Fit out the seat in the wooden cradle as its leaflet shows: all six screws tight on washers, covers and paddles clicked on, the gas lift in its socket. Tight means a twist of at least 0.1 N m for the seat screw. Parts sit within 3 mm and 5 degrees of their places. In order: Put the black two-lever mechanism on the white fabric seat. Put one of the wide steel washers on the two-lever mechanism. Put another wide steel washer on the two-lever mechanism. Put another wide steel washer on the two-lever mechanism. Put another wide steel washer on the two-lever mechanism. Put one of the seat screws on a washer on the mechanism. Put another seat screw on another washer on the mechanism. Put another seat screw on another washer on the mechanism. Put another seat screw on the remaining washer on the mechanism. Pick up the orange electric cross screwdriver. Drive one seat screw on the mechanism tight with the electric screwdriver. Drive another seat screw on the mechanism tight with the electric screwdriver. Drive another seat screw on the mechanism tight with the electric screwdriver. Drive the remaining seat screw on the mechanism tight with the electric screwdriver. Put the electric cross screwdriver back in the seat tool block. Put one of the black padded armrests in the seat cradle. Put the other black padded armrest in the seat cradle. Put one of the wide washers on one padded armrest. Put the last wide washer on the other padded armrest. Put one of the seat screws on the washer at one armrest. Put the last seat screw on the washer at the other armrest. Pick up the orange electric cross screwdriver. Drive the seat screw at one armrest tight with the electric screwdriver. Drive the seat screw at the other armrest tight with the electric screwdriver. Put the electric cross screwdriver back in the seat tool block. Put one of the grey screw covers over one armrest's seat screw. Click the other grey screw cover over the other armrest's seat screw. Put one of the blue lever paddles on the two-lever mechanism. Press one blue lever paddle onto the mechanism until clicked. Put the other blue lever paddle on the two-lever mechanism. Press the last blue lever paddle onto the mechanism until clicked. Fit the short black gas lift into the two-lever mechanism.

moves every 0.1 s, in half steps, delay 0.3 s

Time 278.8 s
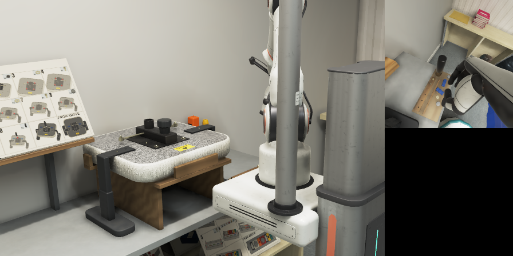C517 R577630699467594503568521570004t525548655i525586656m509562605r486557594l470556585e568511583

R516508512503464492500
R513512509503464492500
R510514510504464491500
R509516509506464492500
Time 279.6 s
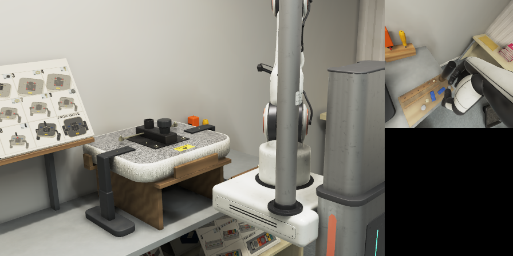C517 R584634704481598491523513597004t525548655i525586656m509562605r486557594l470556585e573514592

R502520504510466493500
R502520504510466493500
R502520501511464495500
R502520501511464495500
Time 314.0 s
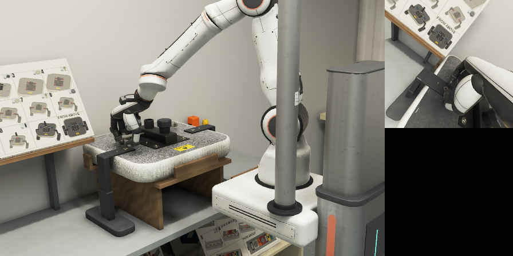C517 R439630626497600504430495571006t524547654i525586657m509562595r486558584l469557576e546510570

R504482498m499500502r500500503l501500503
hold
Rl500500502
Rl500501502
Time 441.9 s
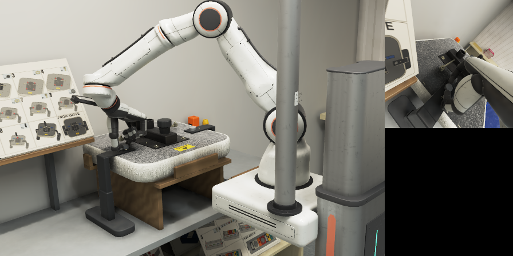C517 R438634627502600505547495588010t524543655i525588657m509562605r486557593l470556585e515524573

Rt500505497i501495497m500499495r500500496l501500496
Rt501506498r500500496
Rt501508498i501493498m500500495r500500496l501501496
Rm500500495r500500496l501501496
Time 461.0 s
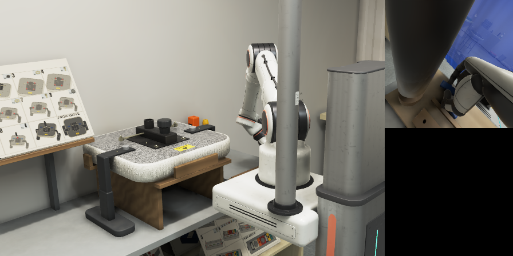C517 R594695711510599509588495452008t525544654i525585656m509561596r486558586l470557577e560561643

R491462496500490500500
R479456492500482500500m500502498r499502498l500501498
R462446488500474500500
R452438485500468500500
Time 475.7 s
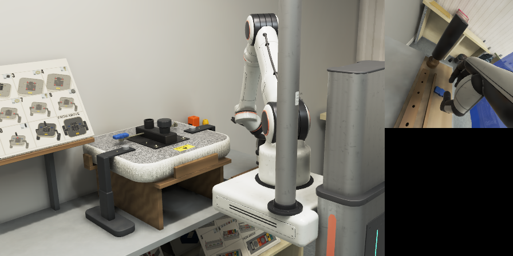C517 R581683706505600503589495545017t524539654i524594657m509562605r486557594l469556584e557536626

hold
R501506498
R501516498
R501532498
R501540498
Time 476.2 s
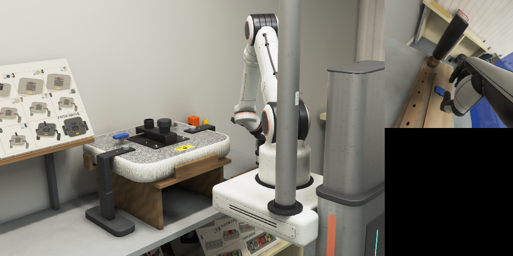C517 R580684705505600503589495545017t524539654i524594657m509562605r486557594l469556584e557536626

R500540497
R501530498
R500520500
R501514498
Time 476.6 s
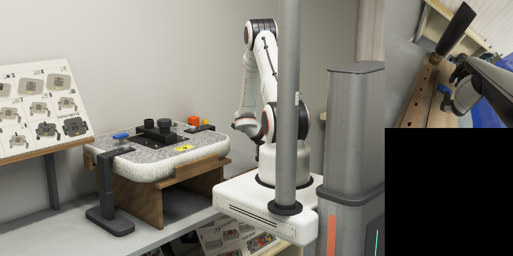C517 R580691705505600502589495545017t524539654i524594657m509562605r486557594l469556584e557540630

R500506497
hold
hold
Rt500504501i501495500
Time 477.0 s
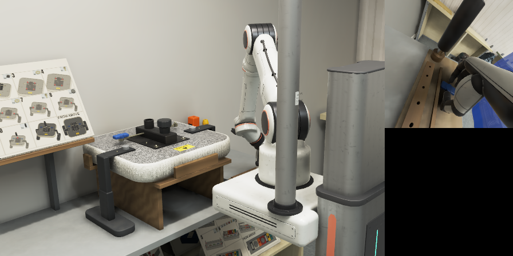C517 R580695706505600503589495545017t524539654i524594657m509562605r486557594l469556584e557544633

hold
Ri500495500
Rt500502500i500495500
Rt500502500i500495500
Rt500498499i500499499
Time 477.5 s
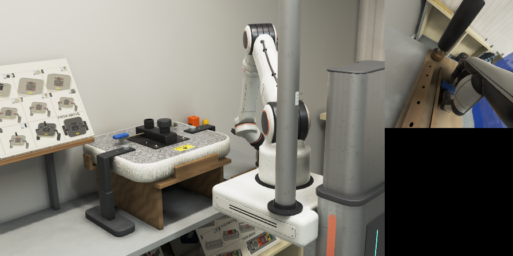C517 R580695706505600503589495545013t525542655i525590657m509562605r486557594l469556584e556544633

Rt500501498i501497498m500500499r500500499l501500499
Rt500505497i501495497m500500496r500500496l501501496
Rt501507497i501494497m500500495
Rm500500495r500500496l501501496
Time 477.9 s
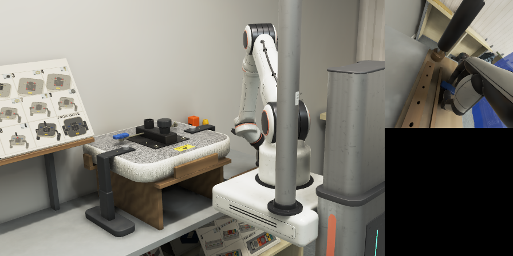C517 R580695706505600503589495545010t525543655i525587657m509562605r486557594l469556584e556544633

Rt501507498i501493498m500500496r500500496l501501497
Rm500500496r500500496l501501497
Rm500500496r500501496l500501497
Rt500507498m500500496r500501496l500500497
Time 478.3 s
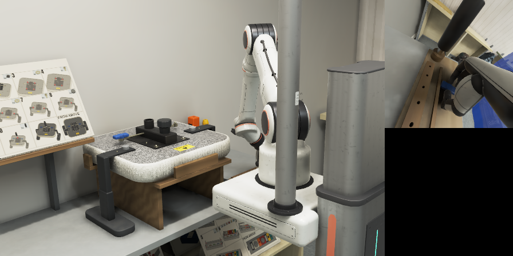C517 R580695706505600503589495545009t525544653i525586656m509562599r486557589l470557580e556544633

Rm500500496r500501496l500501497
R500492500m500500496r499501496l500501497
R500480500
R500460497500492500500t501507498i501493497m500501497r499502498l500501498
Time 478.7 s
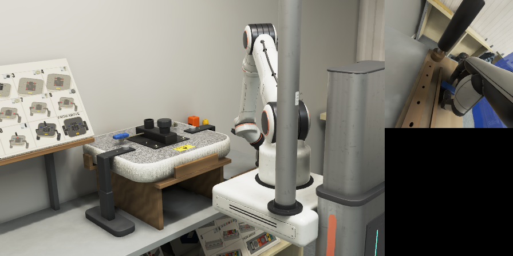C517 R580695706505600503589495545009t524544654i525585657m509562594r486557584l470558576e556544633

R498436496500482500500
R495416497500474500500
R490404500500468500500m500501500r500502499
R483400500500464500500
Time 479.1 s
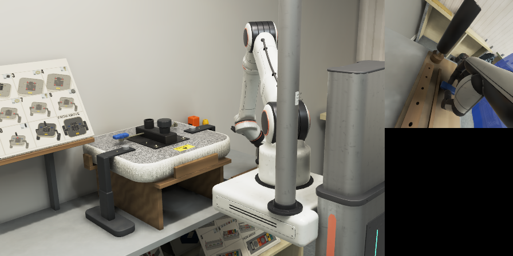C517 R580691706505600503588495547009t524544654i525585657m509562590r486558581l469559573e557541630

R476400500499462502500
R466402500499462502500
R457406501499462502500
R449412503499462502500
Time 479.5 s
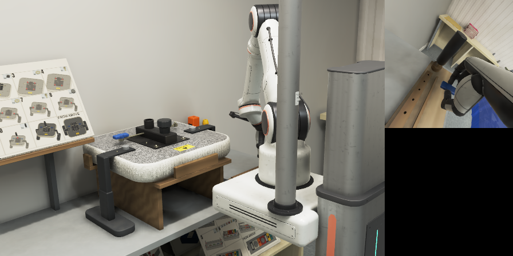C517 R577669706504600504572494569009t524544654i525585657m509564589r486561580l469560572e560524612

R440418501499462502500
R432424503499462502500
R424432503499462502500
R418438501500462503500
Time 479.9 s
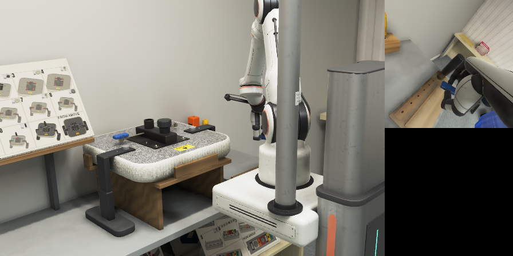C517 R567649706503600505550494586009t524544654i525585657m509564589r486561580l469560572e561515596

R414446500500464503500
R408452498499462502500
R406458494499462502500
R404464490498462503500
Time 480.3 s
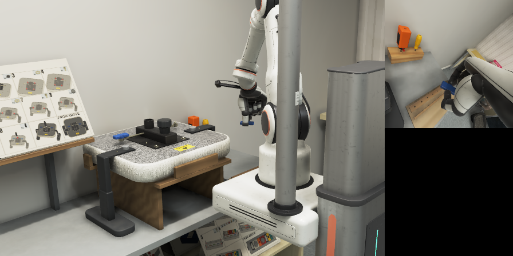C517 R553636706502600505527494596009t524544654i525585657m509564589r486561580l469560572e560512588

R402470486498462503500
R401476481499462504500
R399480472499462504500
R402482469499462504500
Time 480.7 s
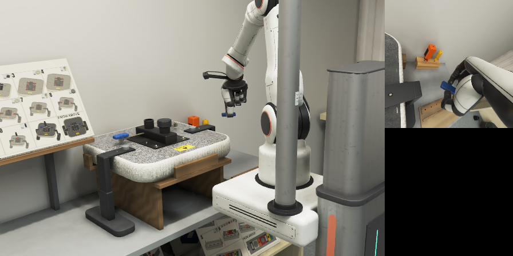C517 R530626704501600505495495600009t524544654i525585657m509564589r486561580l469560572e559511582

R401486466498462503500
R402488465498462503500
R400490465498462503500
R404488469498464503500
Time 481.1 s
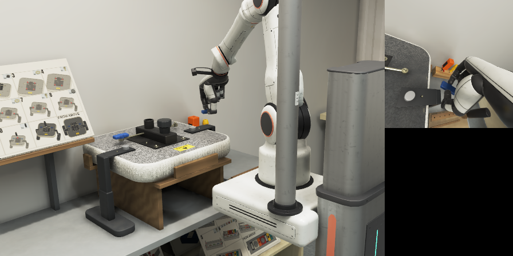C517 R512622699500600505470495595009t524544654i525585657m509564589r486561580l469560572e558510581

R412488472499466504500
R430492477499474504500
R454496485498484503500
R474496491498490503500
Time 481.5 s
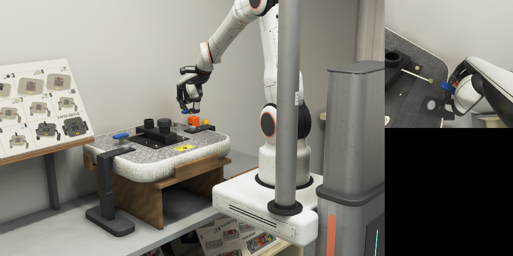C517 R491620692499600505445496583009t524544654i525585657m509564589r486561580l469560572e555511581

hold
hold
R500500497
hold
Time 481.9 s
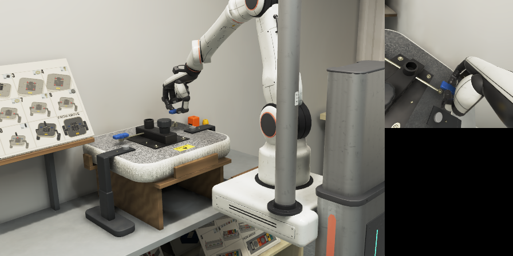C517 R481618689498600505434495575009t524544654i525585657m509564589r486561580l469560572e553511583

R501498498499500502500
R501498498
Rt502507498
R501504498
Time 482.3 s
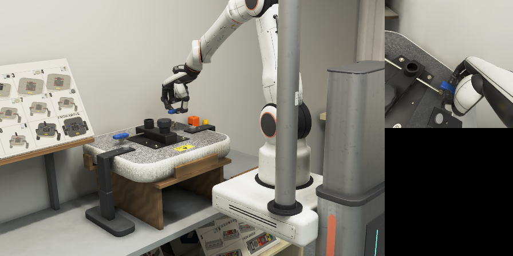C517 R480618688497600504433495574009t524544654i525585657m509564589r486561580l469560572e553512583

R501510498500502500500
R501520498500504500500
R501534498500504500500
R501536498498504499500
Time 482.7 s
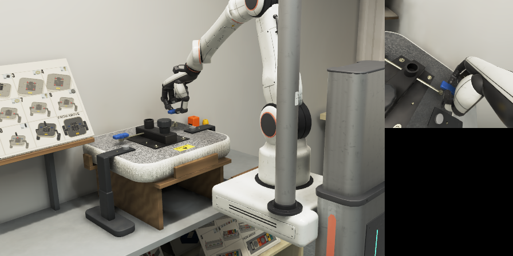C517 R480619688497600504433495574009t525544654i525585657m509564589r486561580l469560572e553512584

R501528498
R501518498
R501512498
hold
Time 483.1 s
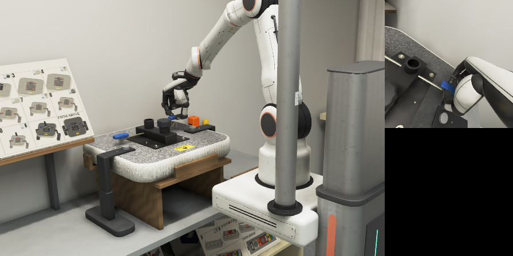C517 R480626688498600503436496577009t525544654i525585657m509564589r486561580l469560572e551513587

R501500498
hold
hold
hold
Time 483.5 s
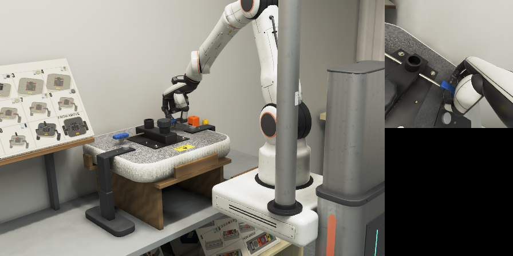C517 R480629688498600503436496577009t525544654i525585657m509564589r486561580l469560572e550513587

hold
hold
R504498498
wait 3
R501500498500496500500
R501504498500492500500
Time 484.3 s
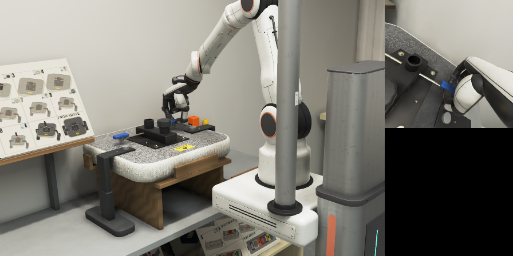C517 R480629688497600503436496577009t525544654i525586657m509564589r486561580l469560572e550513587

hold
hold
hold
Rt500503499i501496498
Rt500499500i500499500
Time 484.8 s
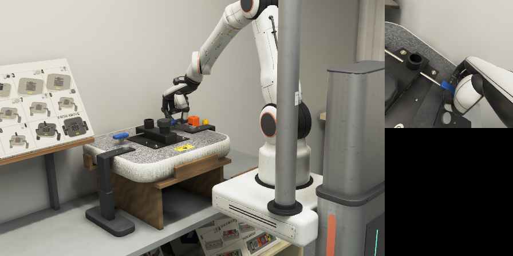C517 R480629688498600503433496574009t525544654i525585656m509564589r486561580l469560572e550513588

Ri500501500
Rt500499500i500502500
Rt500498500i500502500
Rt500497500i500503500
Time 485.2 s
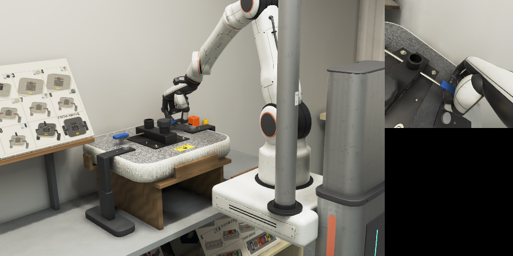C517 R480629688497600503433496574011t525542655i525586657m509564589r486561580l469560572e550513588

Rt499495500i499506500m500499506r500499502l501498504
Rt499498500m500499508r500497509l500498504
Rt499500500m500500508r500499507l501497508
Rm499500508r500499504l500499505
Rm499499507r500500503l500500504
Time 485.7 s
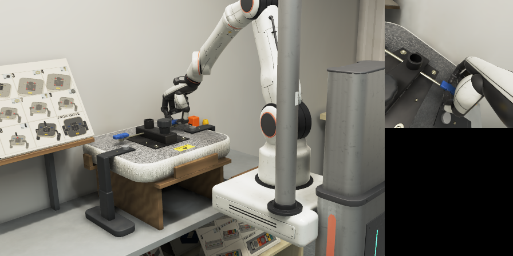C517 R480629688497600503433496574018t525538655i525592657m509563593r486560581l469558574e550513588

Rt500501500m500499506l500500502
R501496498m500500503r500500503l501500502
Rm500500502r500500503l501500502
Rr500500503l501500502
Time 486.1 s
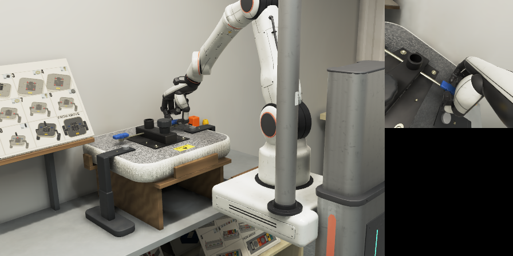C517 R480629688497600503433496574017t524539655i524594657m509562603r486558588l469557581e550513588

Rl500499502
Rr500499502
R503490500
R503474500
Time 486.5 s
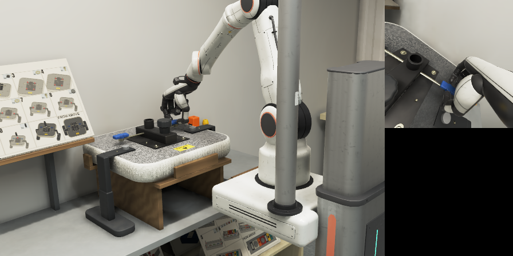C517 R480629688497600503433496574017t524540655i524594657m509562605r486558592l470556584e550513588

R511472491l501500500
R526484474
R528502471
R518512486
R505518496
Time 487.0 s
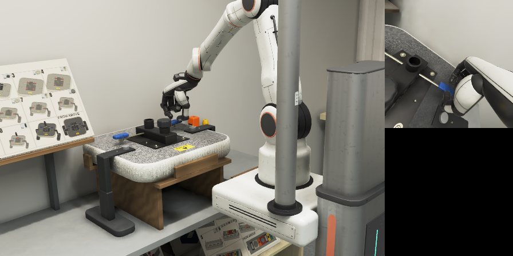C517 R481625687497600503433496574017t524540655i524594657m509562605r486557594l470556584e553512584

R501518498i500499500
R502522497
R502526497
R503528495i499501503
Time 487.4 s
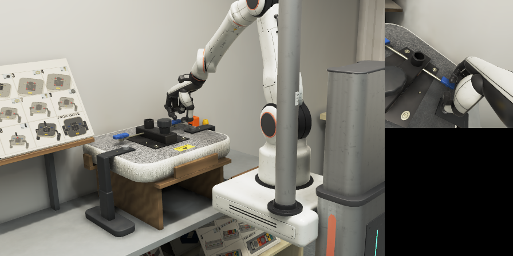C517 R484627684497600504433495574016t524540655i525593655m509562605r486557594l470556584e553511583

R505526493i499502504
R505512493i499503505
R505492493i499503506
R505484493i499503506
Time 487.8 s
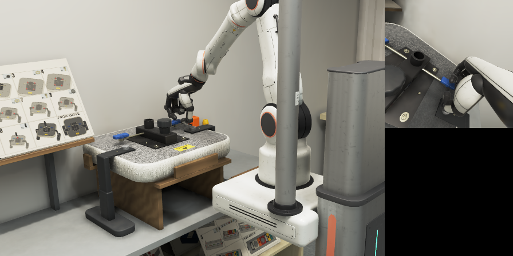C517 R484628685496600504433494574015t524540655i525592653m509562605r486557594l470556584e553512584

hold
Ri499500500
R500498500i500498497
hold
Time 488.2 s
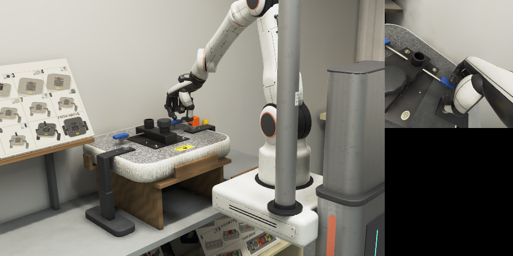C517 R484626684497600503433496574017t524540655i524595659m509562605r486557594l470556584e554511582

Rt500499500
Ri500500499
R501494498
R501486498
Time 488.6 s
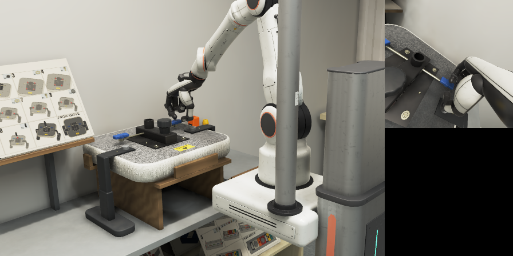C517 R484625684497600503433496574016t524540655i524594657m509562605r486557594l470556584e554511582

R501472498
R501458498
R503456500
R503466500
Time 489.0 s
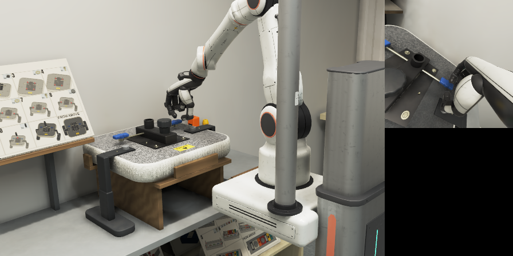C517 R484624684497600503433496574017t524539655i524594656m509562605r486557594l470556584e554511582

R501482498
R500492500
hold
hold
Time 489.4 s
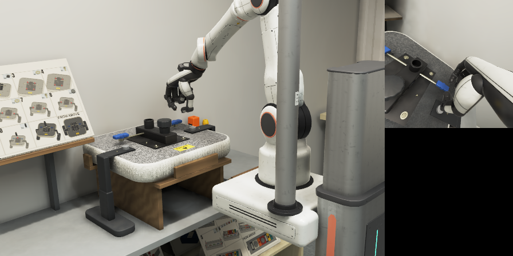C517 R485616684497600503433496574017t524539655i524594656m509562605r486557594l470556584e556510578

hold
Rt500497506i500505507m500500506
Rt500482517i499522519m499505529
Rt500465522i501540521m497535560
Rt500455514i510545511m499567561
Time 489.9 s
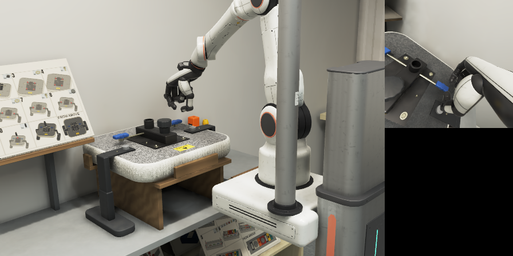C517 R484615684498600503433496574019t524538656i524595658m509562607r486557594l470556584e556510578

Rt498466503i508525502m501578538
Rt498482498i507510499m503546511
Rt498492498i503504499m502525501
Ri502504499
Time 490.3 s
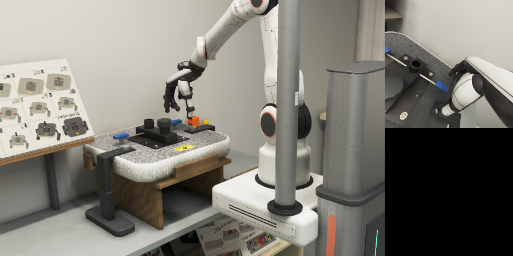C517 R484616684498600503433496574121t524492677i531645678m507625677r486557594l470556584e556510578

hold
R503498500t500503501i500496501m500497500
R512500504t500508502i500490501m500490500
R525502510500502500500t500511502i500487501m500489500
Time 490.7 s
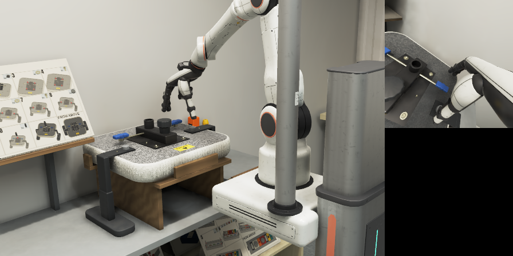C517 R484616684498600503433496574136t522484675i534649677m509649678r486557594l470556584e556510578

R547506521500504500500t499512501i500489500m500489500
R568510532500506500500t499510500i500490500m500489500
R585514539500508500500t499508499i500490499m500489499
R595516543500510500500t500508500i500490500m500488500
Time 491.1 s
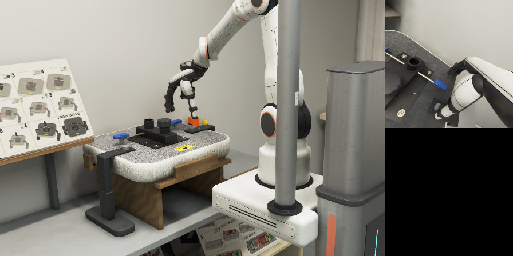C517 R490616687498600503434496575118t522496677i534634679m509637678r486557594l470556584e557510579

R598518545498510499500t500509500i500489500m500488500
R598516545500508497500t500510500i500488500m500488500
R598516545500508497500t500509500i500489500m500488500
R596516544500510497500t500509500i500495500m500495500
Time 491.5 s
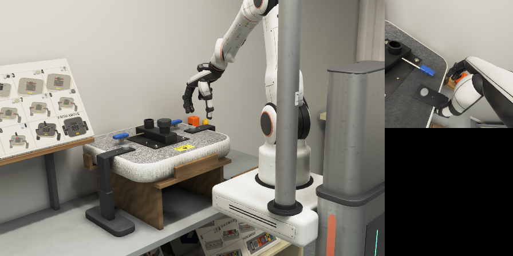C517 R509620696497600502439497579093t521507677i533621678m509622678r486557594l470556584e559511583

R598516545501510498500t500509500i500496500m500495500
R598516545501510498500t500498500i500499500m500499500
R596516544500510497500t500501500i500496500m500495500r500500499l500500499
R595516546500510497500t500501500i500499500m500499500r500500501l500500501
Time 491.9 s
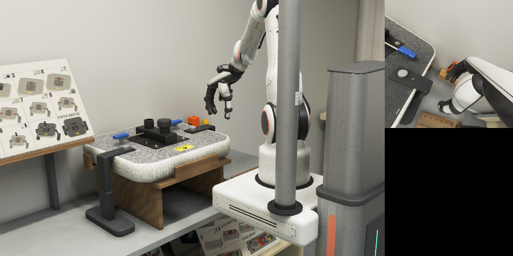C517 R530623707498600502444497583071t521519677i533611678m509612678r486557594l470556584e562513590

R595516546501510498500t500505500l500500501
R596516544501510498500t500505500r500500501
R595516543500510497500t500504499i500498499m500498499r500500499l500500499
R596516544500510497500i501500500m501500500l501500500
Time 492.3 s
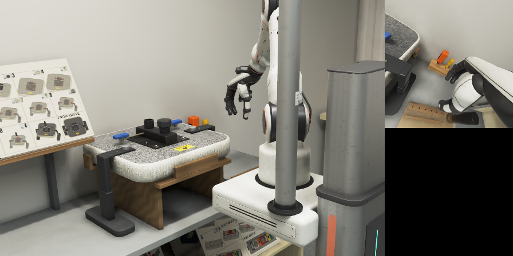C517 R549627716498600501450498586068t521519677i533608678m509609678r486557594l470556585e566515597

R598516545501510498500t500501500i500501500m500501500
R595514546501510498500
R584512540501508498500
R574510533501506498500
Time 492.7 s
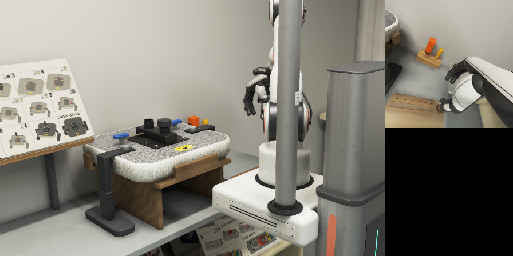C517 R573631728499600500457500590063t521524676i534608678m509609678r486557593l470555585e574523609

R553506523501506498500m500499500
R531502512
R511500505
hold
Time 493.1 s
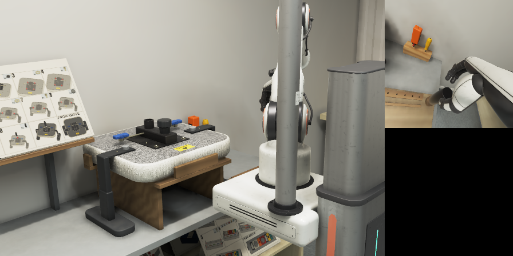C517 R589634736499600499462500592064t521524677i533609678m509610678r486557593l470556585e581529617

hold
hold
hold
hold
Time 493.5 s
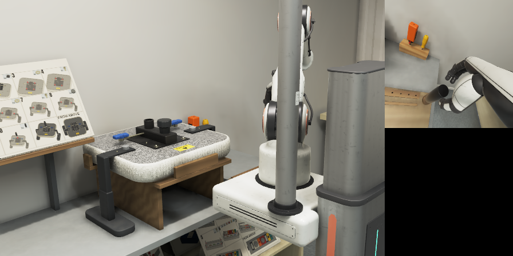C517 R591634737499600500462500593064t521524677i533609678m509609678r486557593l470556585e582530618

R497496498
hold
R498498496
hold
hold
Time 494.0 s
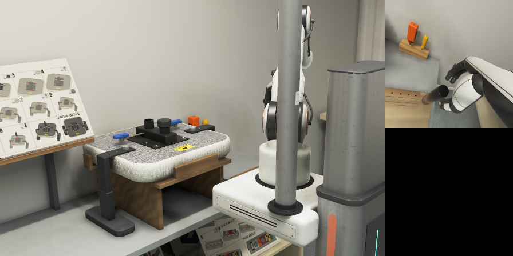C517 R590634737500600500462500593064t521524677i533609678m509609678r486557593l470556585e581530617

R500510497
R498524496
R498540496
R497546498
R498542499
